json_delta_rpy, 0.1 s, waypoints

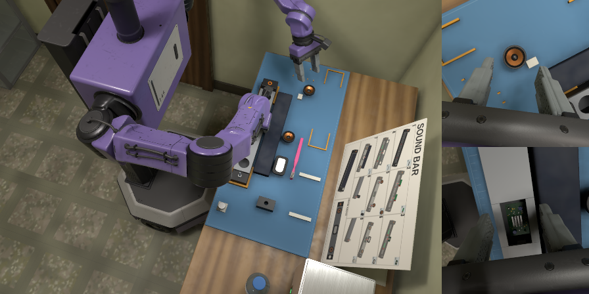R 382 63 53, 1 28 -96, 100 0 1, 62. L 502 290 102, 35 -26 -90, -60 -80 0, 56. Base. Camera 486 -544 1160, -16 40 -90, 95 31 -2

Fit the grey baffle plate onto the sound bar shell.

{"right": {"position": {"x": -0.6, "y": -0.5, "z": 9.9}, "rotation": {"roll": 0.1, "pitch": 0.4, "yaw": 0.1}}, "left": {"position": {"x": 0.3, "y": -0.1, "z": -0.2}, "rotation": {"roll": -0.1, "pitch": -0.5, "yaw": -0.8}}, "base": {"forward": 0.3, "left": 0.0, "turn_left": 0.0}}
